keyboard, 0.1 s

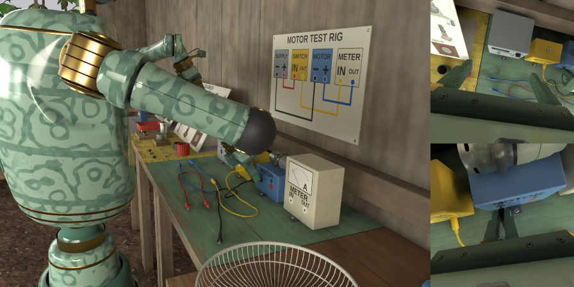R 120 357 943, 48 86 18, 36 0 -93, 10. L -49 153 1215, 46 87 17, 35 1 -94, 110. Base. Camera 406, 0 26 97, 100 0 0

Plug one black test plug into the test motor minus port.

R> d2 w1 x10
